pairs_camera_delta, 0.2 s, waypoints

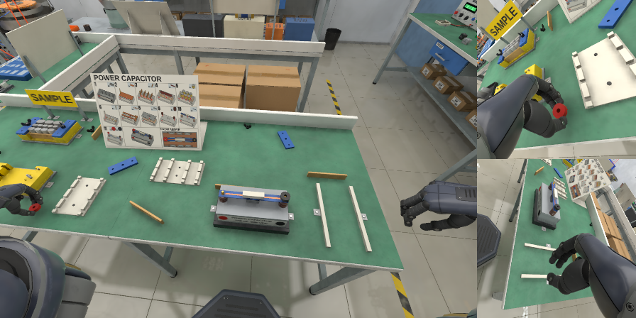R 408 144 456, 0 64 77, -85 -40 33, 15, tips 15 32 124, 24 62 125, 6 62 125, -10 40 66, -21 39 59. L -680 158 667, 0 64 77, 15 76 -63, 21, tips 16 -26 124, 24 -63 125, 6 -62 126, -10 -40 60, -21 -40 55. Base. Head 6 50. Camera 649, 0 -64 -77

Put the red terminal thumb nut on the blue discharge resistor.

R: position x=+0 y=+0 z=-1 rotation rx=+0.1 ry=+0.0 rz=+0.0 grip=+1 thumb thumb_x=+0 thumb_y=+0 thumb_z=+0 index index_x=+0 index_y=+0 index_z=-1 middle middle_x=+0 middle_y=+0 middle_z=+0 little little_x=+1 little_y=+0 little_z=+0 | L: position x=+43 y=-15 z=-18 rotation rx=+0.0 ry=+0.1 rz=+0.0 grip=-15 thumb thumb_x=+1 thumb_y=-18 thumb_z=-5 index index_x=-1 index_y=+8 index_z=-2 middle middle_x=+0 middle_y=+10 middle_z=-4 ring ring_x=+0 ring_y=-1 ring_z=-2 little little_x=+0 little_y=+0 little_z=-1 | base forward=+0 left=+0 turn_left=+0.0
